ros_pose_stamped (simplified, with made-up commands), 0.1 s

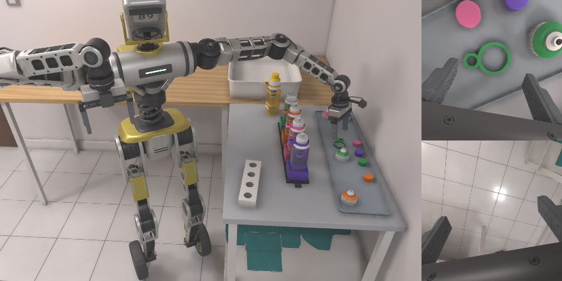R 348 -204 365, 0 0 -100, 0 100 0, 110. L 327 693 66, 18 7 -98, 39 -92 0, 82. Base. Camera 1237 -276 903, -75 32 -58, 40 92 -2
right_pose: {position: {x: 0.3483, y: -0.2037, z: 0.3649}, orientation: {x: 0.000, y: 1.000, z: 0.000, w: 0.000}}
right_gripper: {position: 0.1100}
left_pose: {position: {x: 0.3274, y: 0.6929, z: 0.0661}, orientation: {x: -0.975, y: -0.200, z: -0.095, w: 0.018}}
left_gripper: {position: 0.0817}
base: {forward: 0.0000, left: 0.0000, turn_left: 0.000}

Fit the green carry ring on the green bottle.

right_pose: {position: {x: 0.3481, y: -0.2040, z: 0.3649}, orientation: {x: 0.000, y: 1.000, z: 0.000, w: 0.000}}
left_pose: {position: {x: 0.3322, y: 0.7024, z: 0.0570}, orientation: {x: -0.979, y: -0.174, z: -0.103, w: 0.019}}
